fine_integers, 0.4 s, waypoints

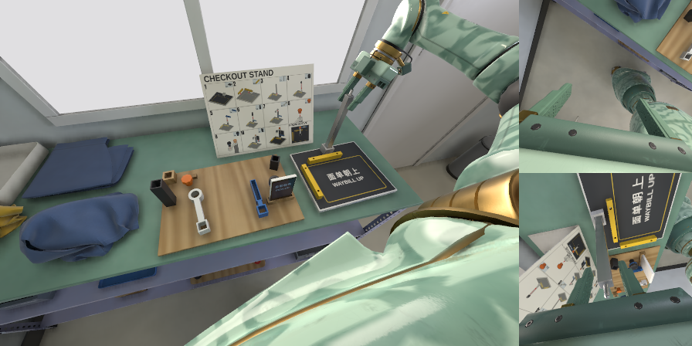R 450 -527 237, 10 39 -91, -97 26 0, 44. L 275 366 346, 0 0 -100, 0 -100 0, 110. Base. Head -30 52. Camera 153 -38 529, 53 -31 -79, -51 -86 0
44953,-52743,23731,-16974,22137,3623,4360,27550,36602,34614,-31415,-16,11,11000,0,0,0,-5303,9158

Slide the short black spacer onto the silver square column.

45327,-50801,28534,-18124,21467,3599,4660,27545,36609,34619,-31416,-18,3,11000,4,21,1,-5298,9157
